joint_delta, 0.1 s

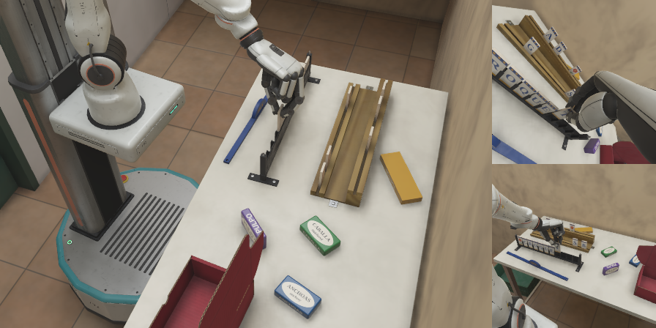R joints -31 -5 133 -77 41 58, 528 137 137, 13 -34 -93, 99 13 9, 2, tips 21 53 176, 34 76 178, 9 77 177, -15 61 79, -31 60 72. Torso joints 503. Base. Camera 934 -836 1118, -31 58 -75, 89 45 -2

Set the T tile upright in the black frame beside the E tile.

R499505504488496517498t502514495i498493498m499494498r500501500l501499501 B500500500
